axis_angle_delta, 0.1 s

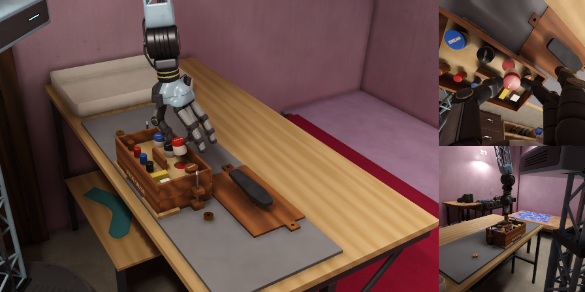R 534 194 173, 13 -4 -99, 95 -29 14, 32, tips 0 -29 175, 30 95 176, 0 26 178, -30 96 176. Camera 889 -1024 891, -16 85 -51, 98 20 2

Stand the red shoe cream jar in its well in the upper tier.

position: -0.1 0.8 -2.0; rotation: 0.21 -0.97 0.13 0.9; gripper: 1.8; thumb: 0.0 1.1 -0.3; index: 0.0 0.0 0.0; middle: 0.0 -1.6 -0.5; ring: 0.0 0.0 0.0
